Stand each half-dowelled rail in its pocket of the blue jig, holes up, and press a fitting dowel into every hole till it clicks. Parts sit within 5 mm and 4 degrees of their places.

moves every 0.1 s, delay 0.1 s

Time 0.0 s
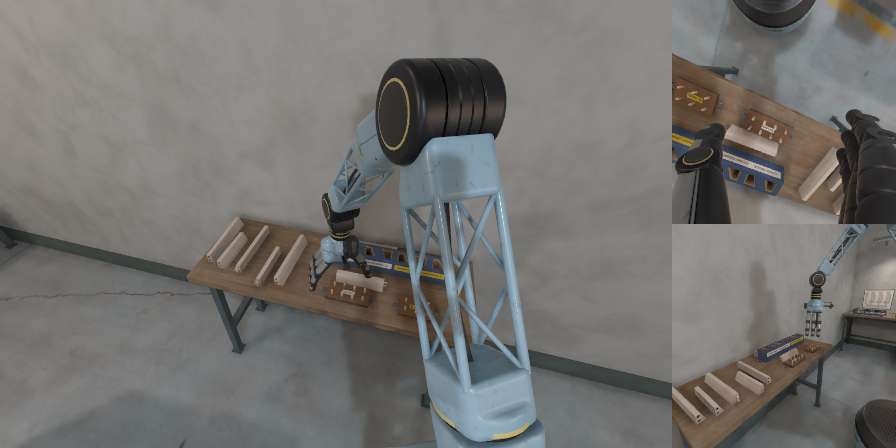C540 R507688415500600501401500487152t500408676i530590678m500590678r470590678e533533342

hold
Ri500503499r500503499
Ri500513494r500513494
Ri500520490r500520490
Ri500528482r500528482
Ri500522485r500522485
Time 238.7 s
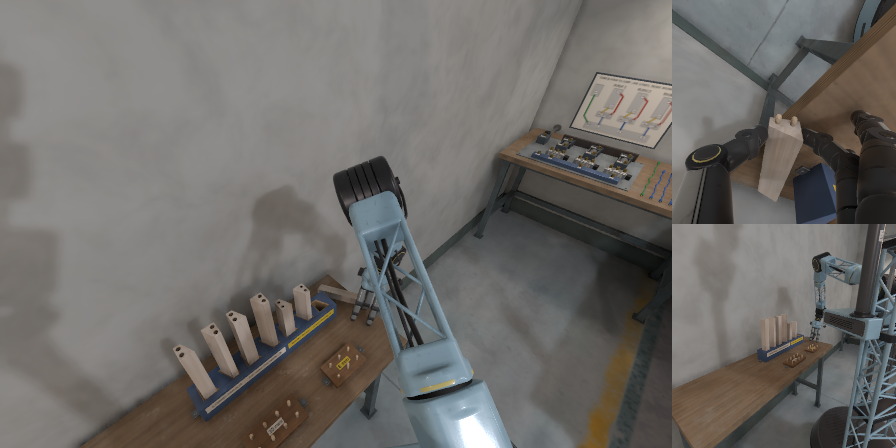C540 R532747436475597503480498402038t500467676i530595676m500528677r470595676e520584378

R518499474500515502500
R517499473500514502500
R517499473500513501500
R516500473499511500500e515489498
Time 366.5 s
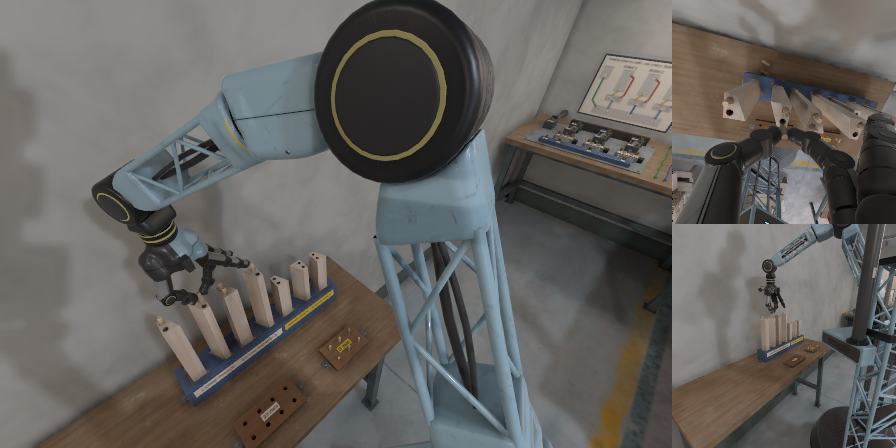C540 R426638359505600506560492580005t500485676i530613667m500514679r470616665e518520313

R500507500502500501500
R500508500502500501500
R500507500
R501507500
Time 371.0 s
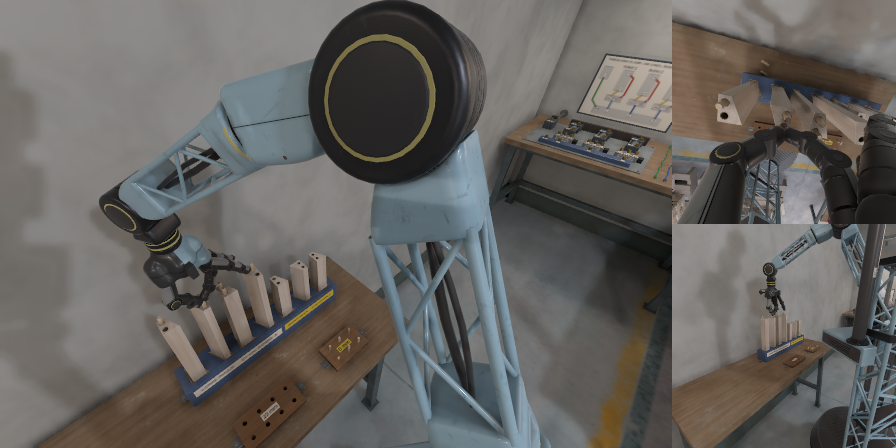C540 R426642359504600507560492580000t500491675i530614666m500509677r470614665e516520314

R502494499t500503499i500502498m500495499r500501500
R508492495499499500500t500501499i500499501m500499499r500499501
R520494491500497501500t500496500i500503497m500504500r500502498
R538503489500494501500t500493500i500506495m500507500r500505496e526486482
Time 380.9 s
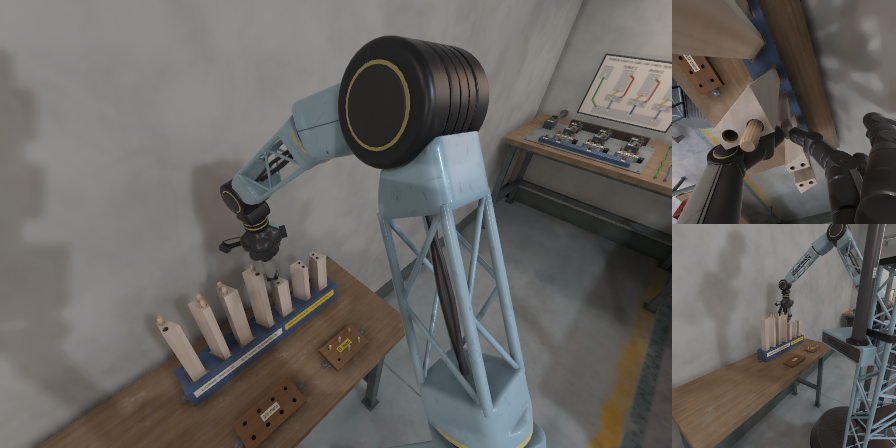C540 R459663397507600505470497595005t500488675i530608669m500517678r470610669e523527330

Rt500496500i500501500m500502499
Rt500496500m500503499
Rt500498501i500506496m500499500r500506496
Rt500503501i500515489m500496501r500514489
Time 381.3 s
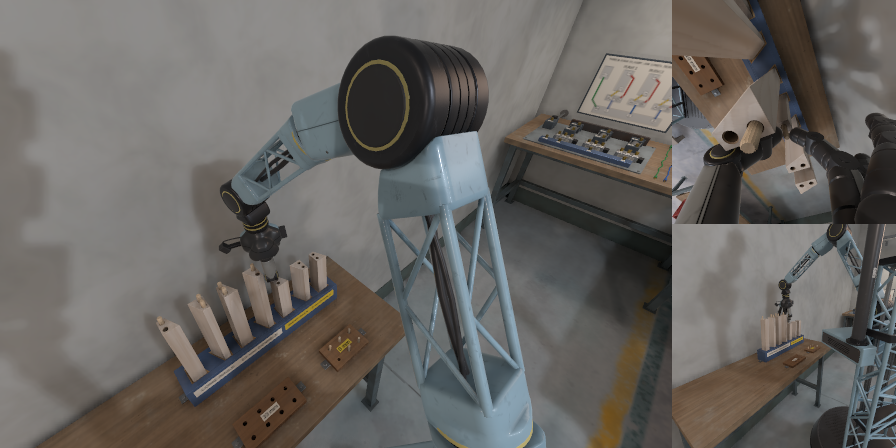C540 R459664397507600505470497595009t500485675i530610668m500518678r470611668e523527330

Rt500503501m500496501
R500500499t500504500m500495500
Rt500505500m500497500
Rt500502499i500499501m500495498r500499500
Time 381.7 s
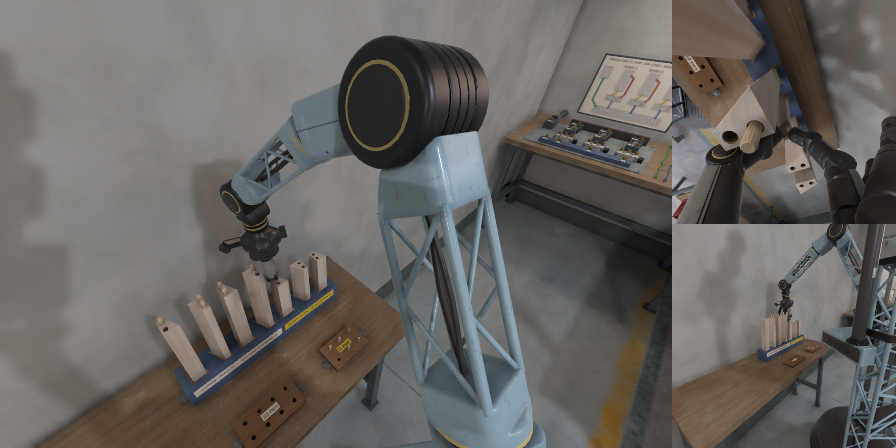C540 R459664396507600505470497595006t500487676i530624658m500515679r470624658e523527330

Rt500502499i500494505m500494498r500495504
Rt500503498i500493506m500492497r500493506
R501500499i500492506r500494505
R501500498i500493505r500493505
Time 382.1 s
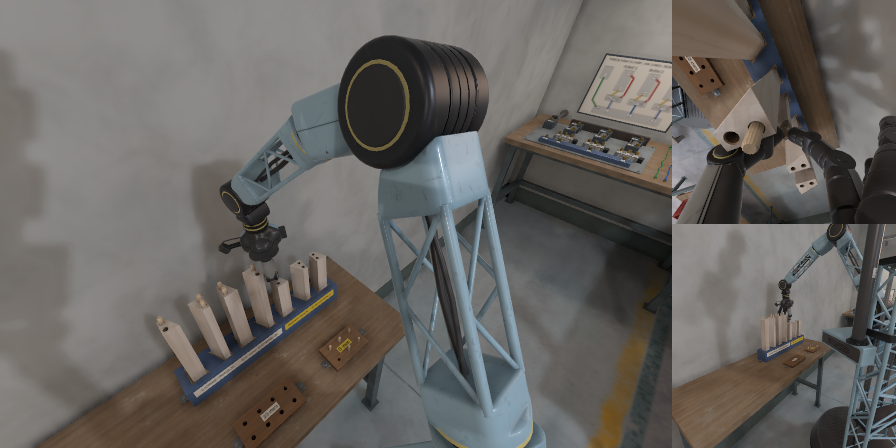C540 R459664396507600505470497595004t500487676i530620661m500514679r470620660e523527330

Ri500494504m500494498r500494505
Ri500495503r500495504
hold
Ri500498502r500499500
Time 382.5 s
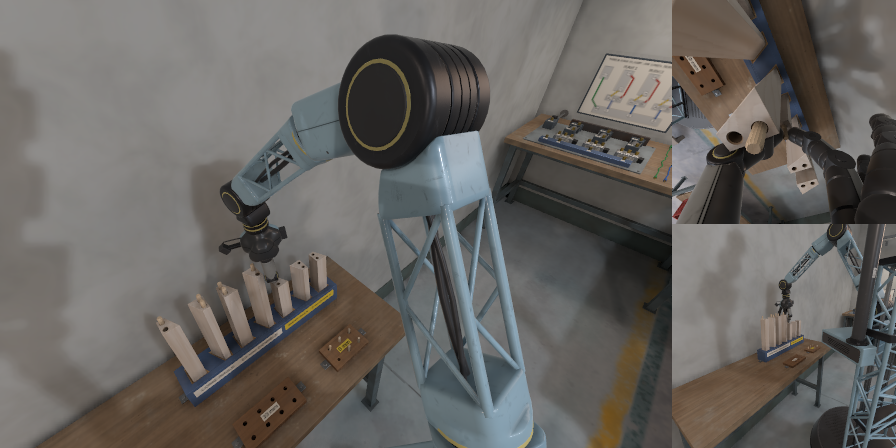C540 R459664396507600505470497595004t500487676i530613666m500514678r470614666e523527330

hold
Rr500499500
Rt500502499i500499500m500497499r500500501
Rt500499500i500500499m500500501
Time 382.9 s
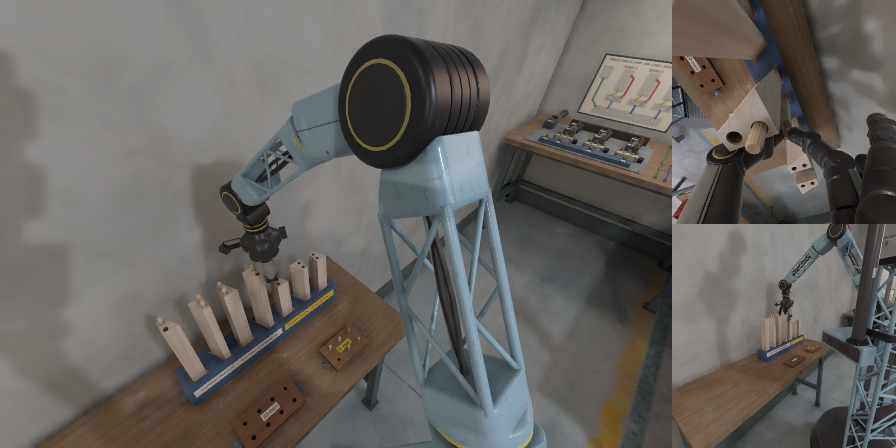C540 R459664396507600505470497595004t500487676i530611668m500514678r470612667e523527330

Rm500501500
Rt500499500i500501499
Rt500499500m500501499r500499500
R500500500t500498500m500502500
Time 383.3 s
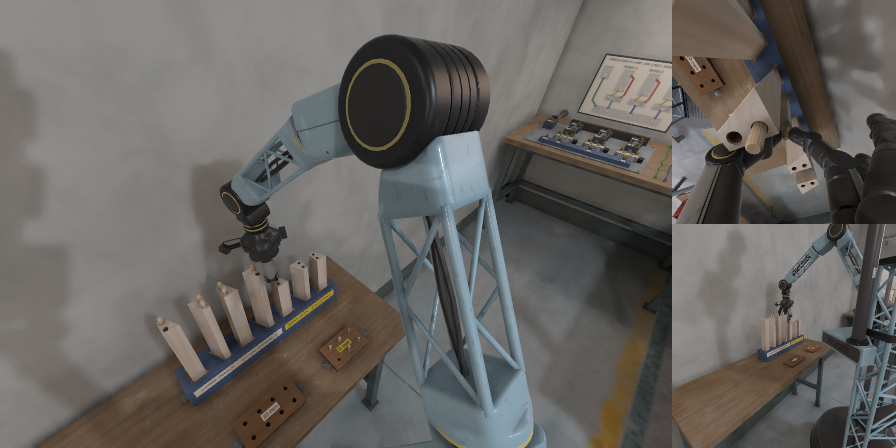C540 R459664396507600505470497595007t500486676i530611667m500516679r470611668e523527330

Rt500496500m500504500
Rr500500499
R500500500r500500499
Rr500500499
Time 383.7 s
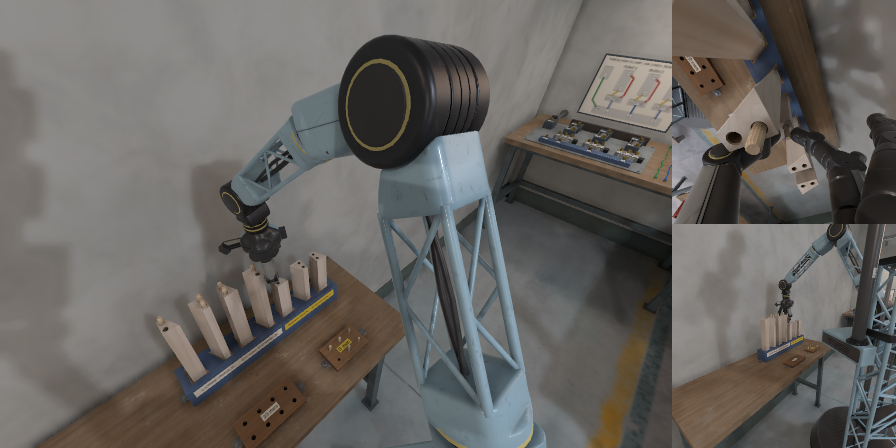C540 R459664396507600505470497595014t500483676i530611667m500520679r470604673e523527330

Rt500498500i500505497m500499500r500512492
R501500500t500501500i500513490m500498499r500522483
Rt500504500i500513490m500494499r500522483
Rt500505500i500509493m500493499
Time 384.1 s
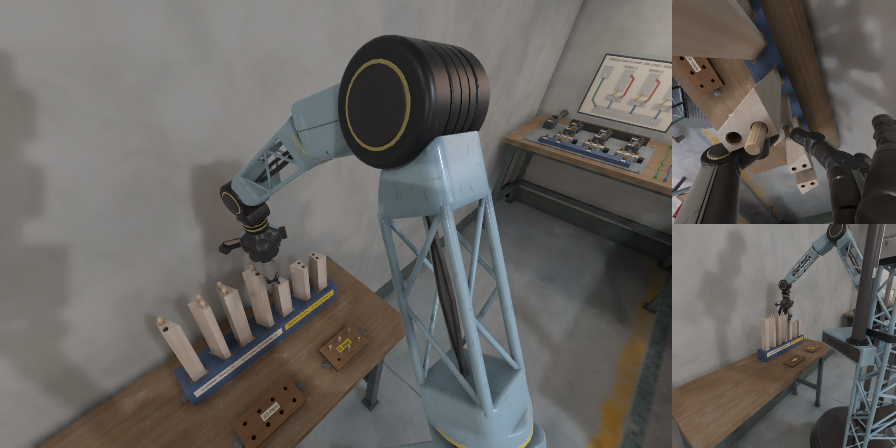C540 R459664396507600505470497595012t500483676i530621660m500518678r470616664e523527330

Rt500505500
Rt500505500m500495500
Rt500502499m500498499
Rt500502499i500495504m500495498r500503497
Ri500493506r500501499
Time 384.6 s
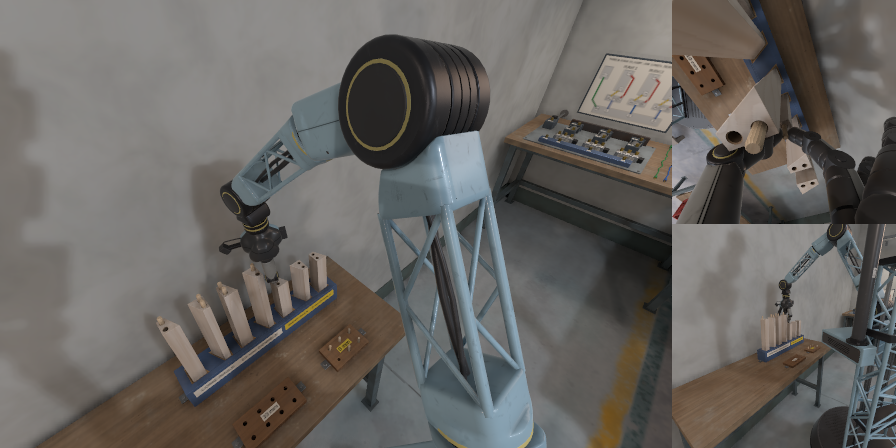C540 R459664396507600505470497595005t500486676i530624657m500514678r470619662e523527330

Rt500504499i500493506m500494498r500499500
Ri500493506
Ri500493505r500501499
hold
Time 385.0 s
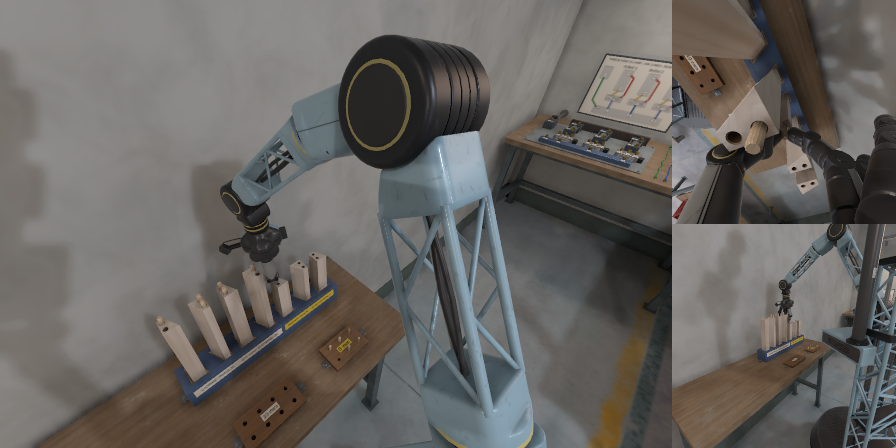C540 R459664396507600505470497595004t500487676i530615665m500514678r470613667e523527330

hold
R500501501t500505498i500499501m500492497
R500502501t500511495i500498501m500483493r500503497
R500503500t500517492i500494504m500474488r500501499
R500503500t500514494i500495503m500478490r500501500
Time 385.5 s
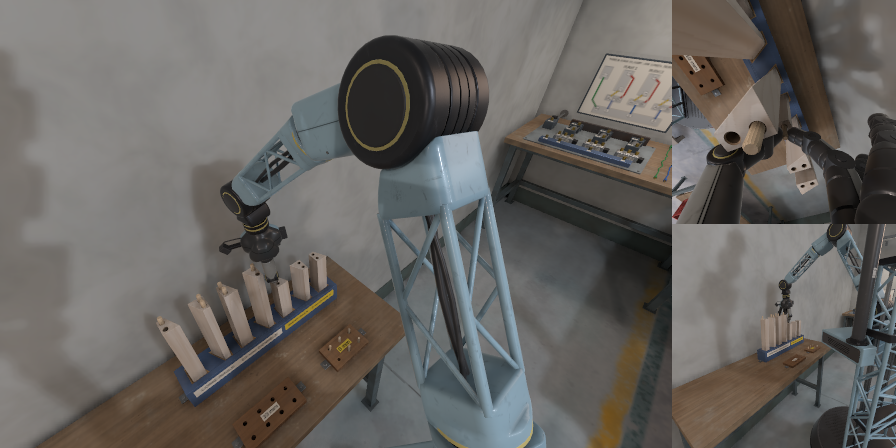C540 R459664396507600505470497595003t500487676i530612667m500513678r470613667e523527330

R500502500t500504498i500501500m500493497r500502499
R500500500t500499500i500504497m500501500
Rt500498500m500501500
Rt500498500m500501500
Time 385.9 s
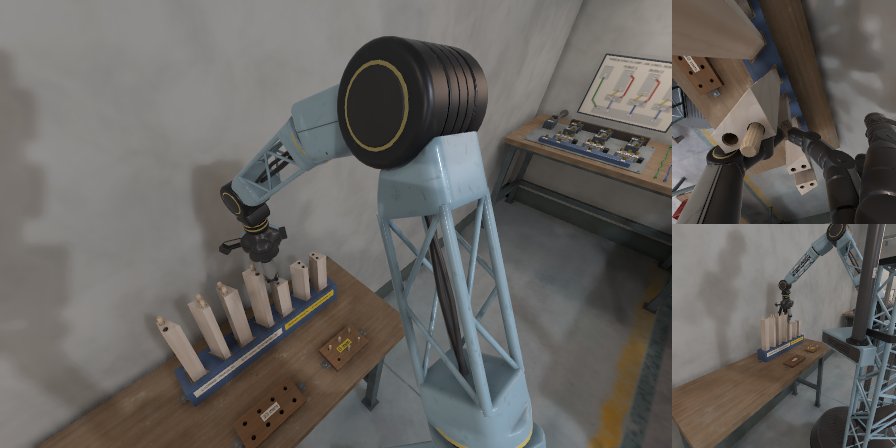C540 R459664396507600505470497595004t500487676i530611668m500515678r470613667e522527330

Rt500498500m500501500
Rt500496501i500501500m500503500
Rt500495501m500505500
Rt500496500i500502499m500503500r500502499
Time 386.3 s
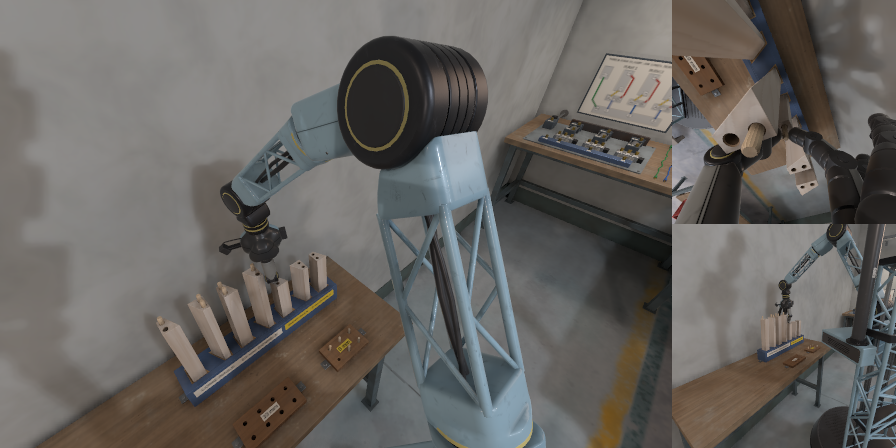C540 R459664396507600505470497595011t500483676i530613666m500517678r470613667e522527330

Rt500496500i500504497r500505496
Ri500507494m500499500r500507494
R501499500t500499500i500508493r500506495
R501494500501500503500i500507494r500505496
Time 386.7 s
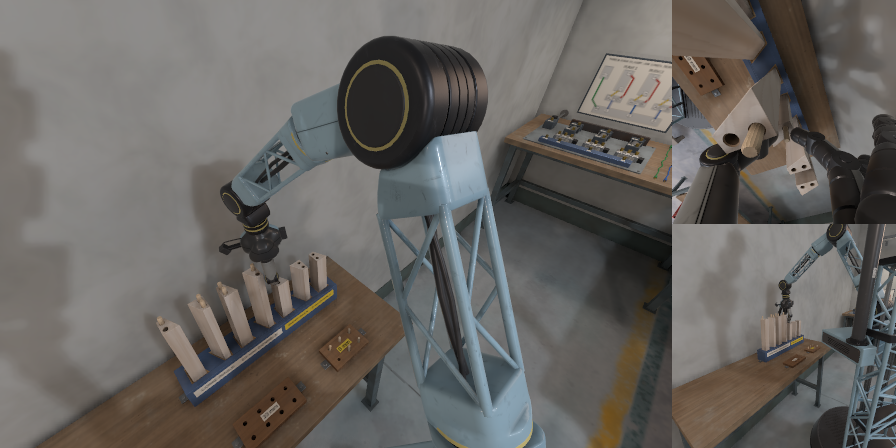C540 R459664396507600505470497595015t500480676i530617663m500519678r470615665e522527330

R501488501501500505500t500503500i500506495m500498500r500509492
R501485502502500506500t500506500m500495500
R501487503502500506500m500495500
R501492501501499504500t500506500m500495500
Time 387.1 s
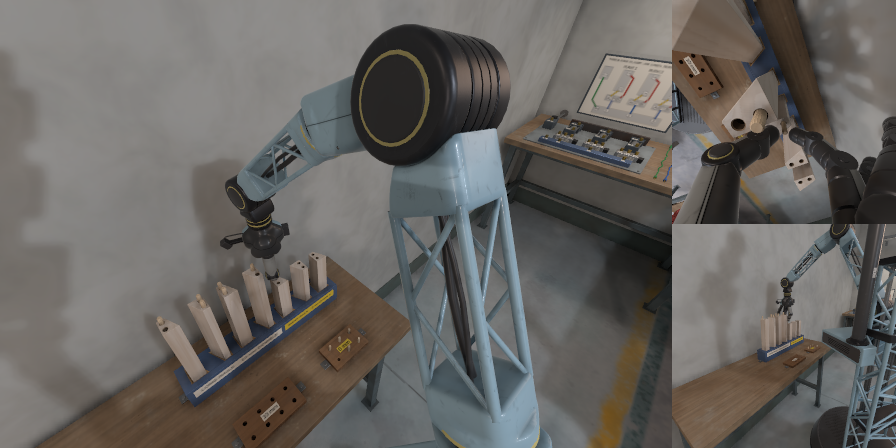C540 R459659397500600507470493595008t500484676i530624657m500515678r470620661e527524327

Rt500506500m500494500
R500500500t500506500m500495500
R499502500m500494500
R500504500t500508496i500498502m500489495r500503497
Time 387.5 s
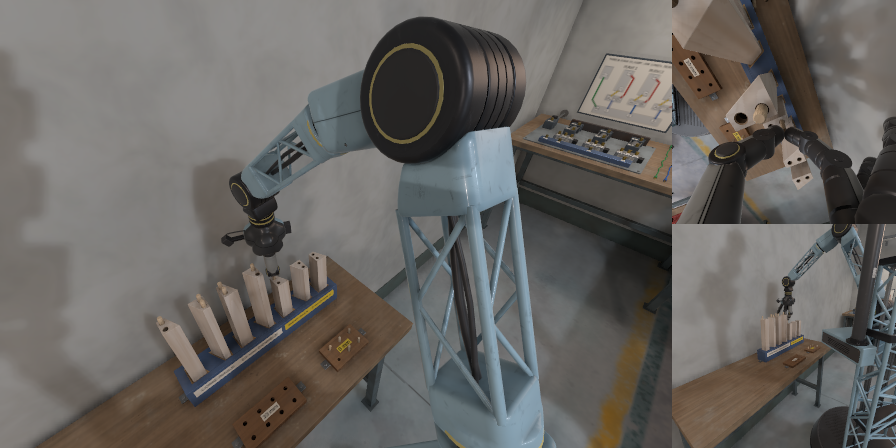C540 R459659397498600508470492595000t500489676i530624657m500510679r470620661e528524326

R500507500t500518491i500495505m500473486r500500499
R500509500t500512495i500493506m500483492r500492506
R499511500t500509497i500492506m500487495r500495504
R500515500t500505499i500494505m500493498r500501500
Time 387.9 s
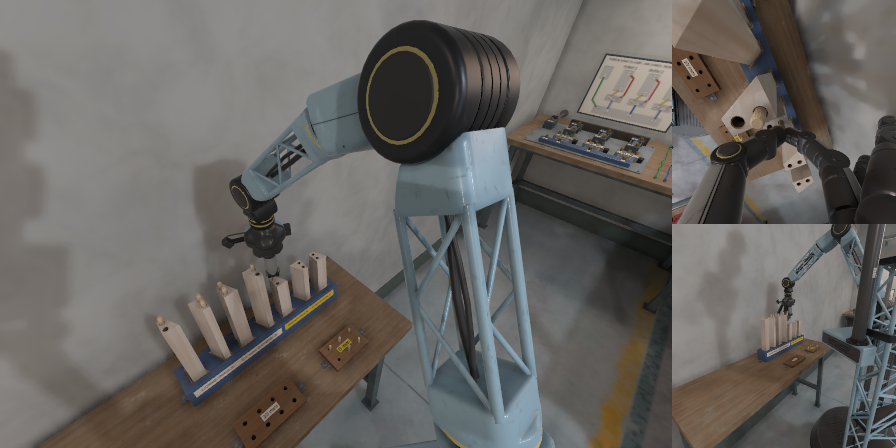C540 R459661397498600508470492595000t500491675i530617663m500508677r470611668e527524327

R500518500i500496503r500507495
Ri500498501r500507494
R501511499i500502498
R501511499i500502498
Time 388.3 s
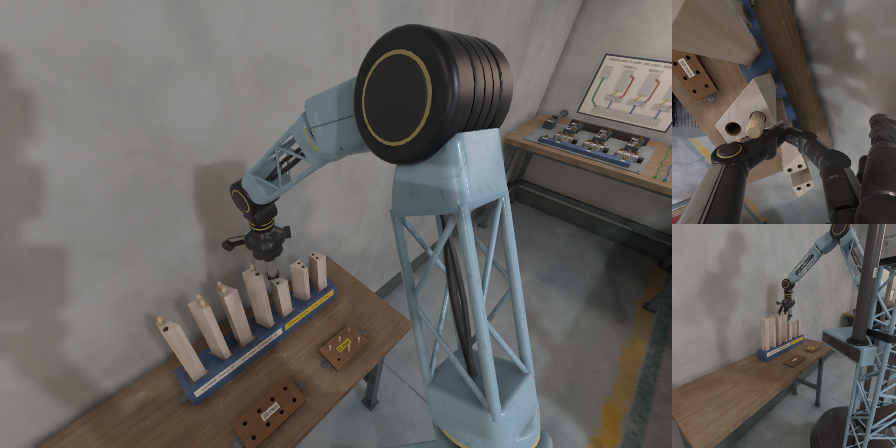C540 R458663397498600508470492595000t500492676i530614665m500508677r470617663e526525328

Ri500503498r500499500
R501510499
R501504499
R501497500
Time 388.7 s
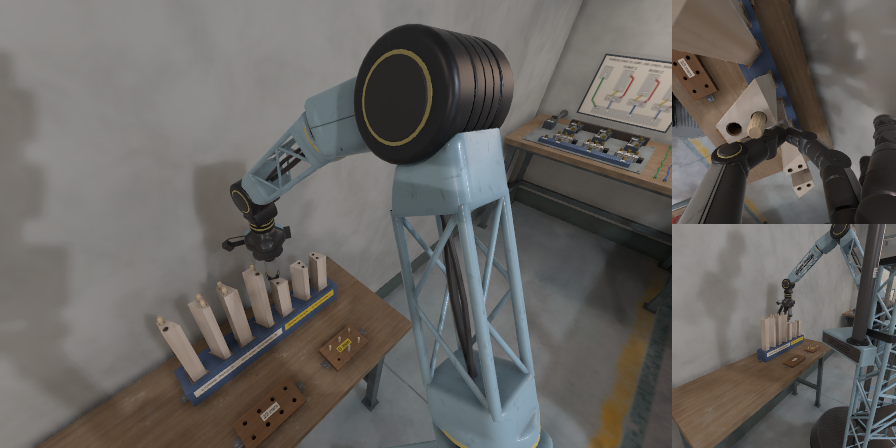C540 R459662397498600508470492595000t500492676i530617663m500509678r470616663e527525328

R501490500e507498498
R501484499r500501500e508496496
R501481499t500504498i500501499m500493497r500502499e507494493
R500482499m500492497e504494492
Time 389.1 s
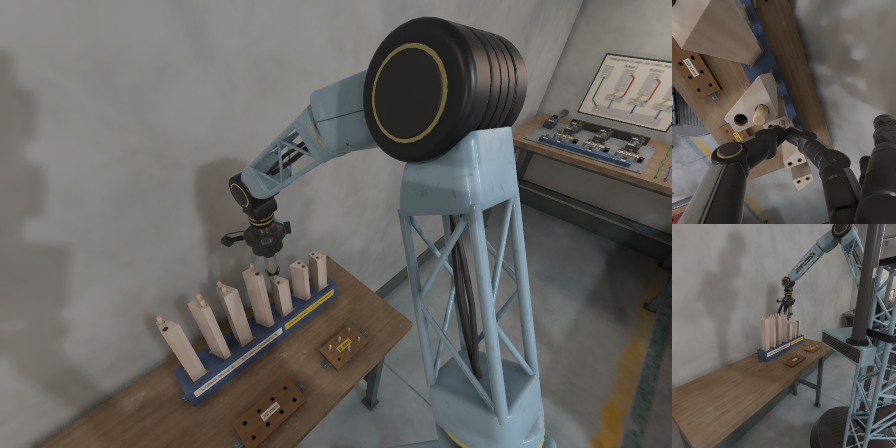C540 R459657397498600508470492595000t500491676i530617663m500509679r470618663e529523326

Rt500505497m500491496e502497496
R501497501t500506497m500489495
R501501501t500508497i500499501m500487495r500499501
Rt500510496i500497502m500484493r500497502
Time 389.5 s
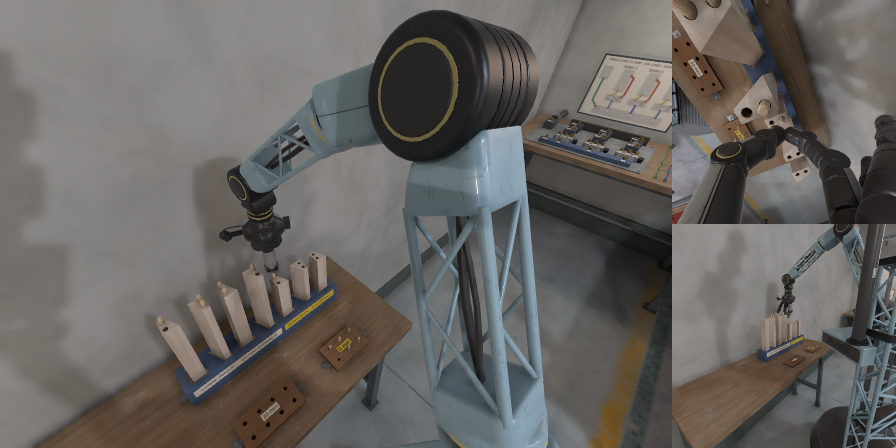C540 R459654397498600508470492595000t500491676i530618663m500509678r470618662e530522325

Rt500505498i500492506m500492497r500492506
Rt500502498i500492506m500496498r500492506
Ri500495503r500495503
Ri500500499r500500499
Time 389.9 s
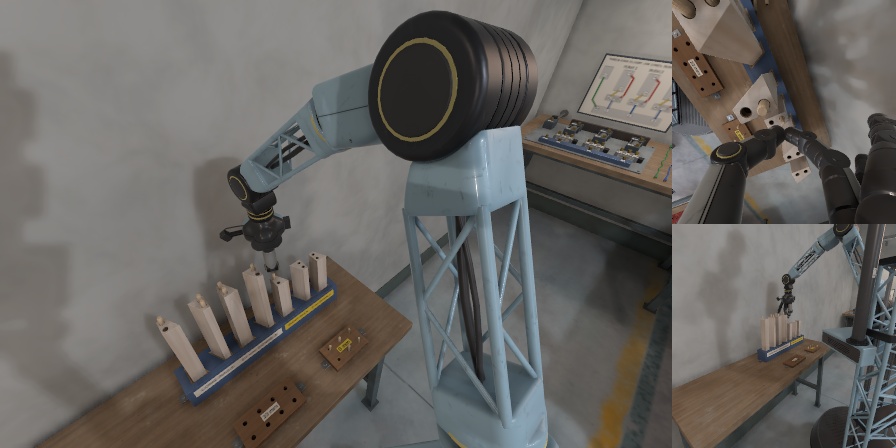C540 R459654397498600508470492595000t500490676i530610668m500509678r470610668e530523325

R502500498t500502499i500502498m500496498r500502498
R508501492500502500500t500498499i500507496m500500499r500507496
R516504484500504501500t500492500i500509494m500507500r500509494
R527509471500507501500t500489500i500511491m500510500r500511492
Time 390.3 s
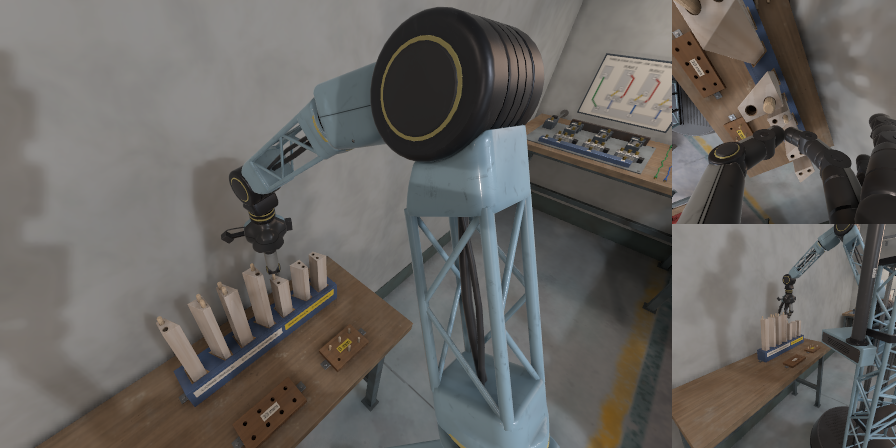C540 R461655395498600507471492596000t500489675i530615665m500510678r470615665e530522324

R535517461500510500500r500507494
R539524455500512500500i500505496r500505496
R538529455500512500500t500498500i500505496m500502500r500504496
R535534459500511500500i500505496
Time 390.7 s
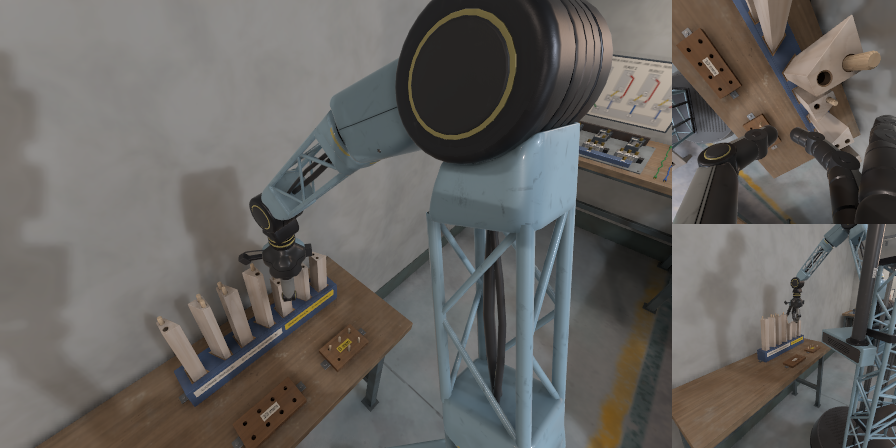C540 R477664377498600508487491599017t500479676i530620661m500519678r470623659e535515311

R530537465500510500500i500504496
R525542477500509499500t500501500m500499500
R522546489499509499500i500503497
R521554500499510499500i500505496
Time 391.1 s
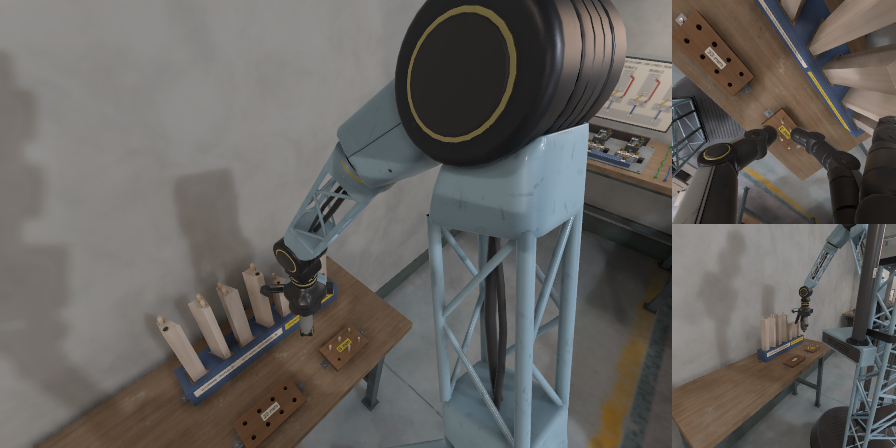C540 R487679367500600509499491600016t500479676i530621660m500519678r470624657e533515311

R521558507499511500500
R520556509500510500500i500503497
R517548509500509500500
R514534505
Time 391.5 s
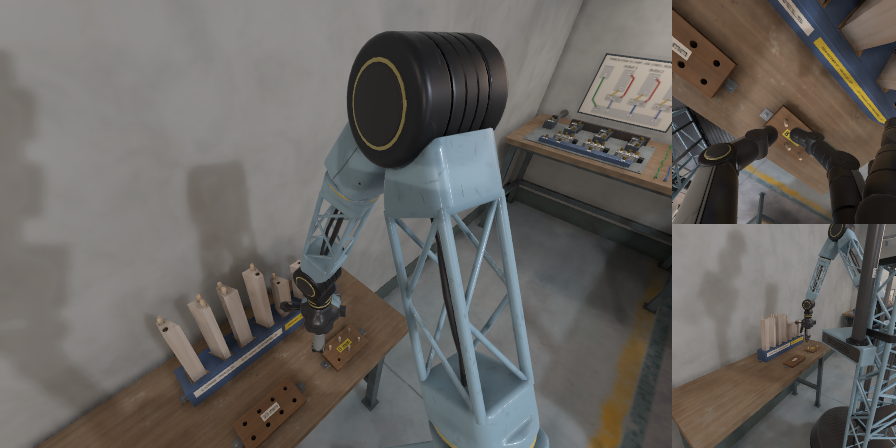C540 R495701369501600507514493599015t500480676i530625657m500518678r470625657e524525327

R510522503501502500500
R506511501
R502505500
R501502501
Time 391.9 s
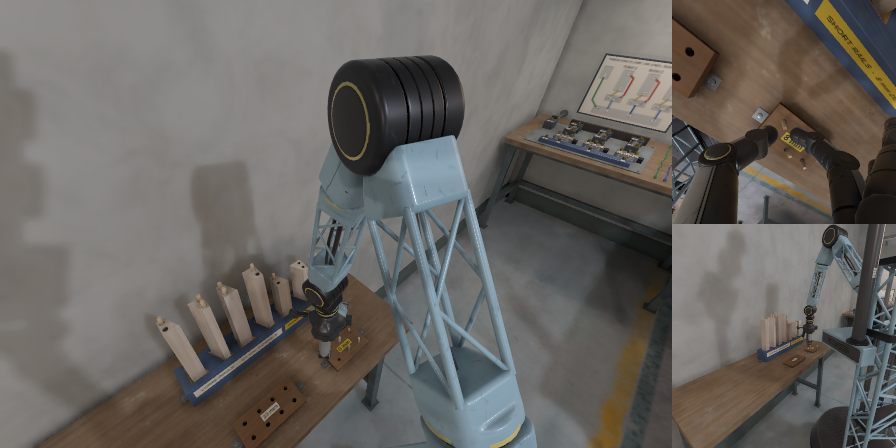C540 R499710370501600507517493598015t500480676i530625657m500518678r470625657e519532335

hold
hold
hold
R501506500
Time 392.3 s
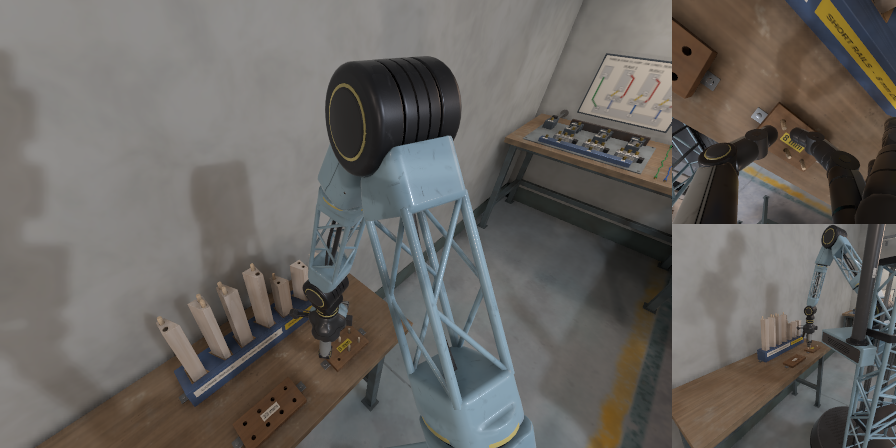C540 R499710371501600507517493598015t500480676i530625657m500518678r470625657e518532335

R502512501
R502515501500500499500
R501513501t500501500m500498500
R500509499t500504500m500495500
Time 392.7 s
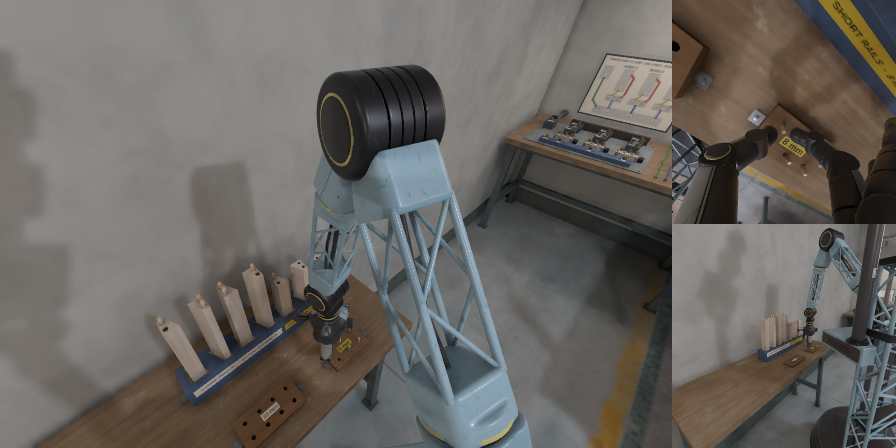C540 R499715371502600507517492598015t500480676i530625657m500518678r470625657e514536338

R501505500
R500502500t500504500m500495500
Rt500504500m500495500
Rt500504500m500495500
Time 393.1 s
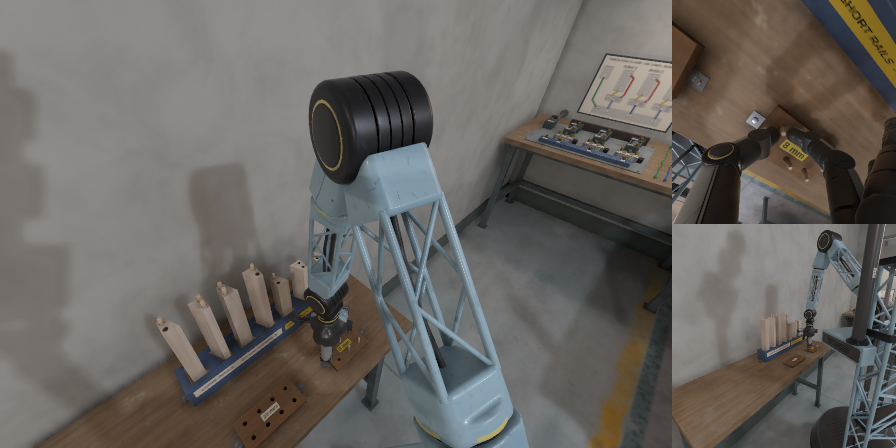C540 R499717371502600507517492598006t500484675i530625657m500513678r470625657e513537339

R500500500t500504500m500495500
Rt500501500m500498499
Rt500502499i500496504m500495497r500496503
Ri500493506r500494505
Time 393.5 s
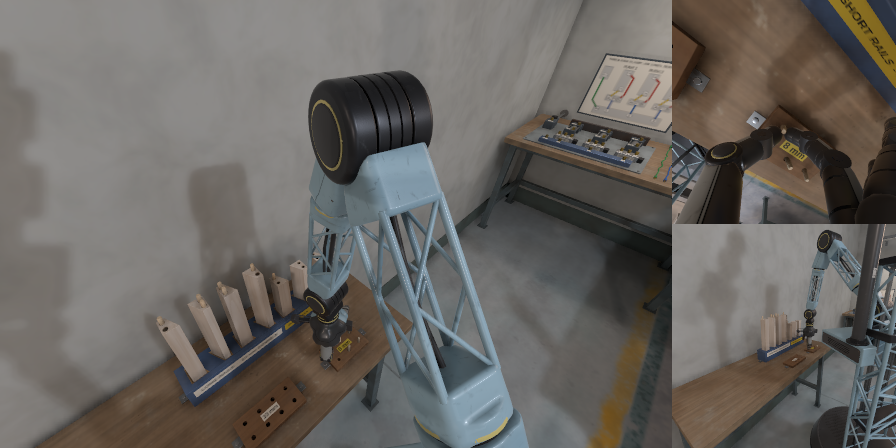C540 R499717371502600507517492598002t500486676i530625657m500511679r470624657e513537339

R500499500t500503499i500493506m500494498r500493505
R500496500r500495504
R500492500i500495504r500495504
R500487500t500503499i500495504
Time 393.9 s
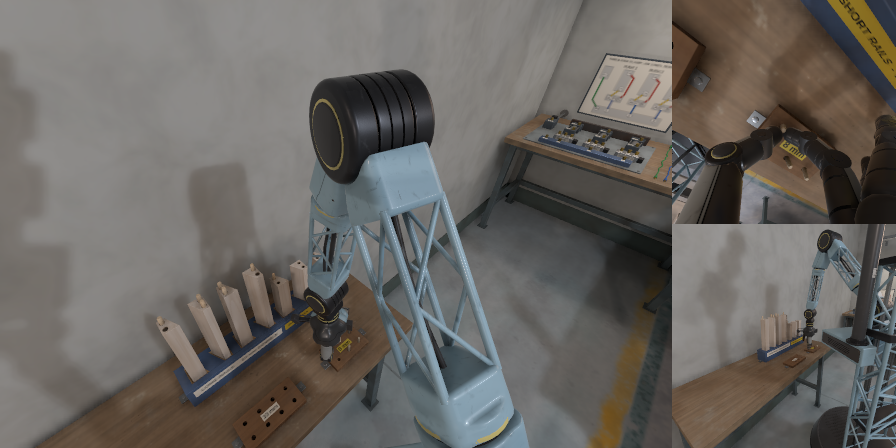C540 R499716371502600507517492598000t500486676i530618663m500509678r470617662e513536339

R498478500m500497499r500496503
R496469500m500497499r500495504e524479482
R488457500
R480448500
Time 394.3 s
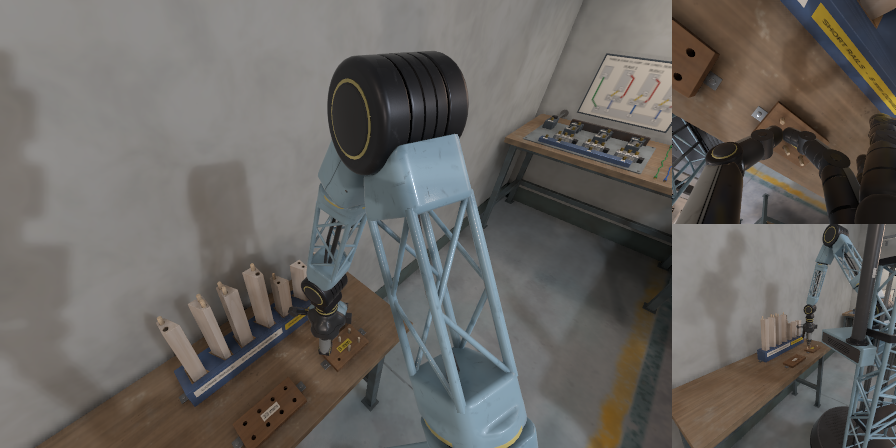C540 R498706371502600508517492598000t500487675i530614666m500507677r470613666e519530333

R471440500
R468438500
R467438504
R466442508
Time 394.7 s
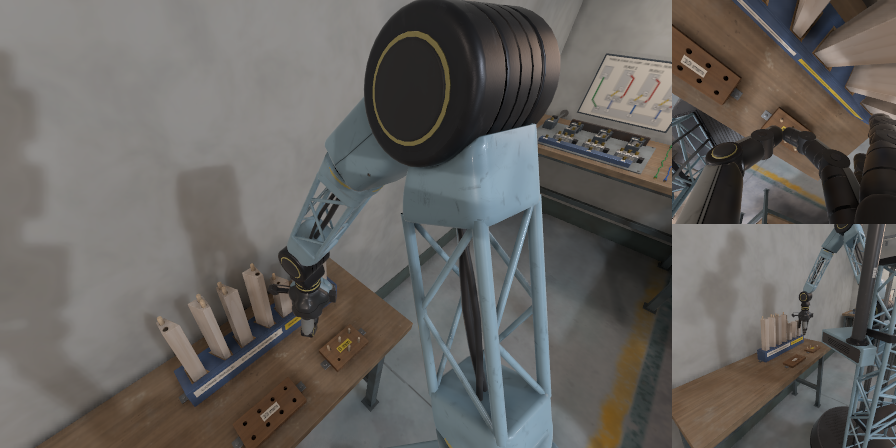C540 R485679371502600508517491598000t500487675i530613666m500507677r470611668e529517314

R466450518
R466459528
R464469539
R463477543
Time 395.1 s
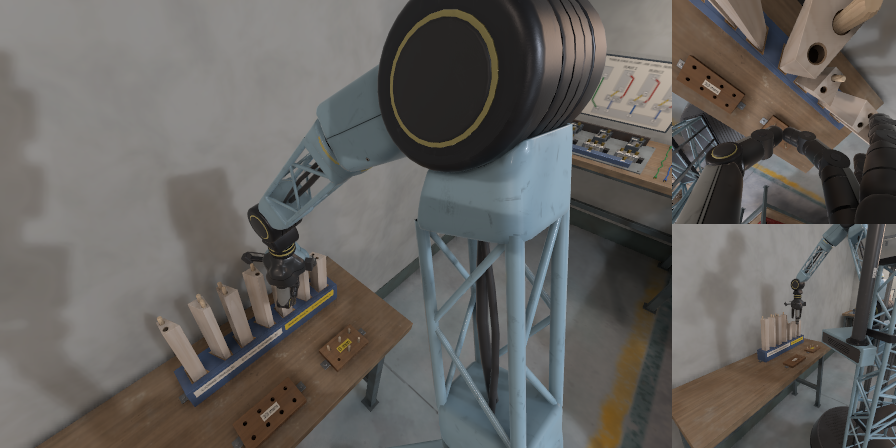C540 R471660381502600508517492598000t500487675i530613666m500507677r470611668e529517312

R469489537
R479497526e492512522
R490501513
R498502505
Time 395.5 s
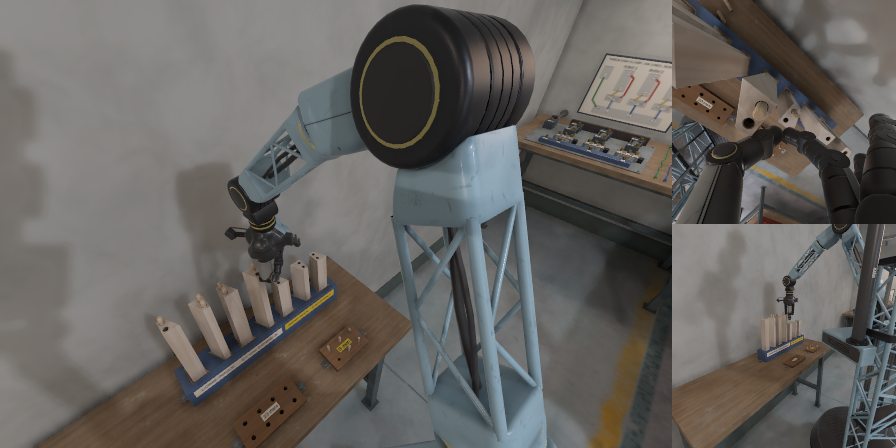C540 R462658392502600507517493598000t500487675i530613666m500507677r470611668e525521320

R500502500
hold
R501501500
hold
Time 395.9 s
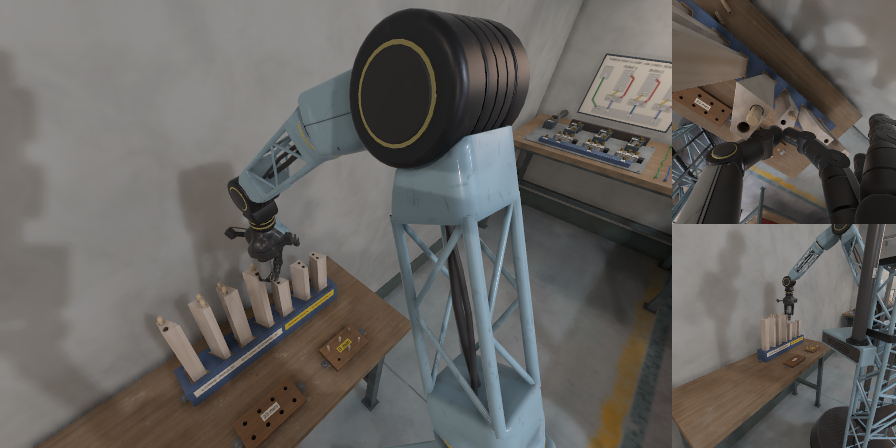C540 R462658393502600507517492598000t500487675i530613666m500507677r470611668e525521320

hold
hold
R507502495500501501500t500501499i500501499m500498499r500501499
R517505488500502501500t500497500i500505496m500504500r500506495
R532510478501504501500t500493500i500510492m500510500r500512491
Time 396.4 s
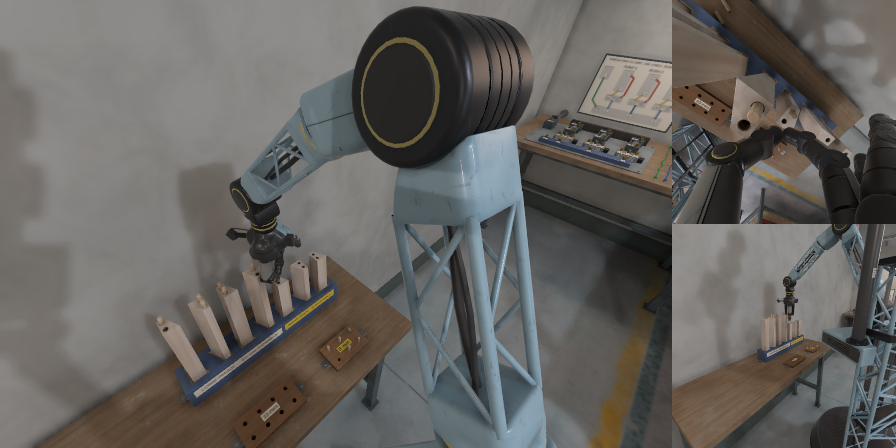C540 R464659391501600507518493598000t500487675i530614666m500507677r470611668e526521320

R543515471501506500500t500492501i500510491m500511501r500513490
R547521468500506500500m500509501
R544526470500505500500
R537534475t500498500i500505496
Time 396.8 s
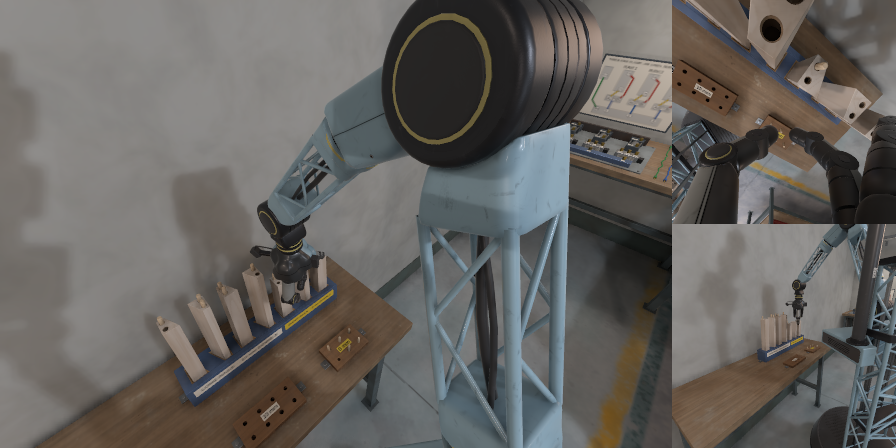C540 R483668379501600508526492596016t500479676i530620661m500518678r470624657e532516311

R530542480500500500500i500505496
R523553486499497500500
R518560490499495499500
R516561493499494499500
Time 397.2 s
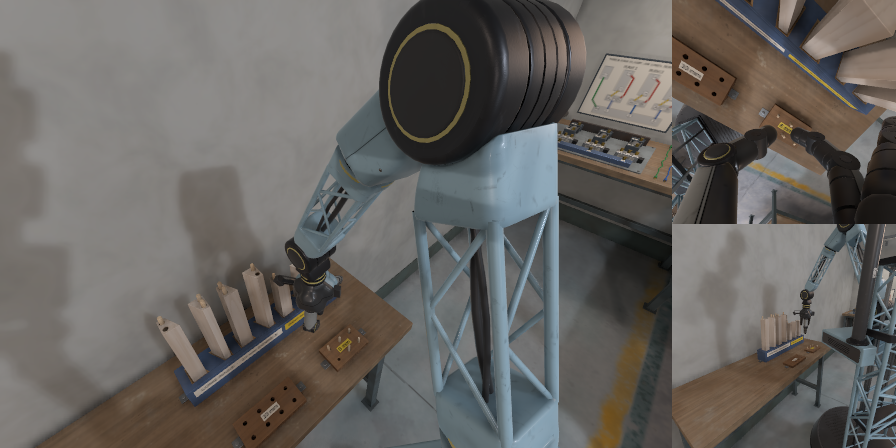C540 R492685373501600508524492597017t500479676i530624658m500519678r470624657e531518316

R514556493500494499500
R512542495
R509527497
R506513500
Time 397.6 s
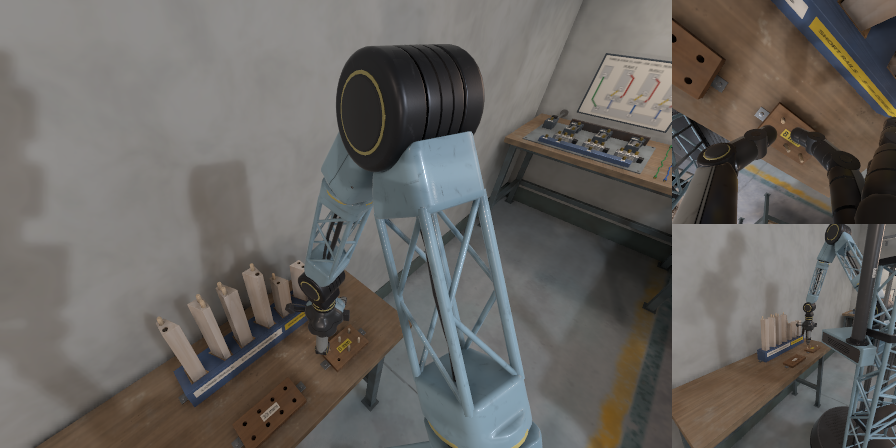C540 R498706370502600507518493598017t500478676i530625657m500519678r470624657e520529332

R503506501
R501502500500499500500
R501501500
hold
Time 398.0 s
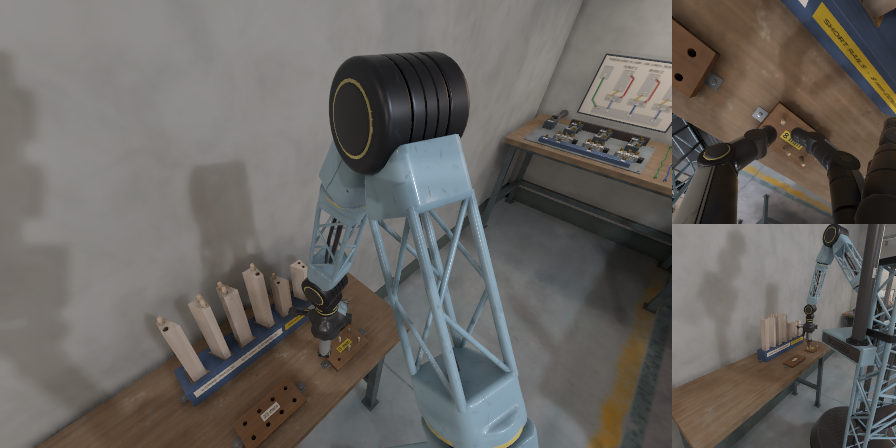C540 R499708370501600507517493598017t500478676i530625657m500519678r470624657e519531334

hold
R500500500
hold
R500500500500500499500m500499500
R498502500499500496500t500501500
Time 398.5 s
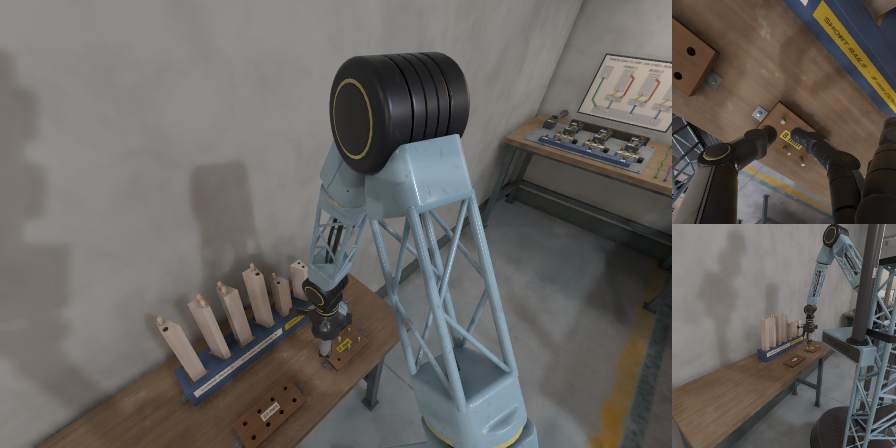C540 R499708371502600507517492598017t500478676i530625657m500519678r470624657e519531334

R495505500499500491500
R492508501498500486500e463513499
R491509501498500484500e459517500
R496510501498501488500e467516502
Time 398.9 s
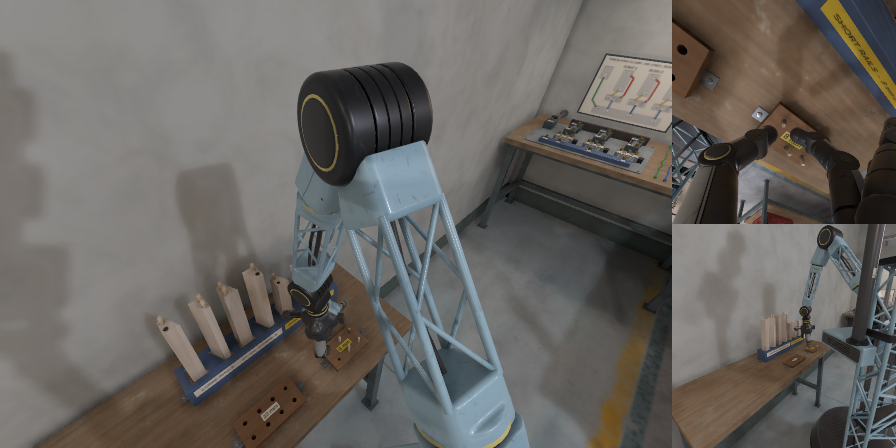C540 R497710371515599505516493598016t500479676i530625657m500518678r470624657e511533333

R499511500499500493500e477513503
R502512500
R503512500
R502508500
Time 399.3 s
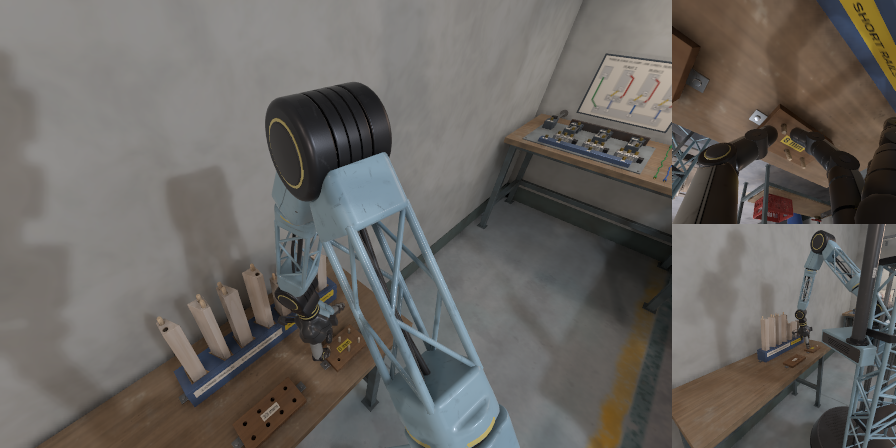C540 R497716371524597503516493598016t500479676i530625657m500518678r470624657e500540336

R501504500
R501502500
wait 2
Rt500503500m500496500
R500502500t500504500m500495500
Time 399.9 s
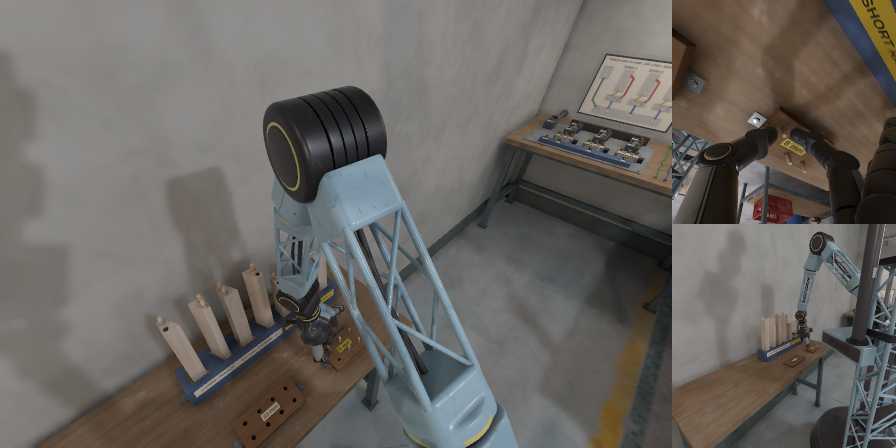C540 R497717371523597503516493599015t500480676i530625657m500518678r470624657e500541336

Rm500494500
R500501501t500504501m500494500
Rt500504501m500494500
Rt500504500m500494499
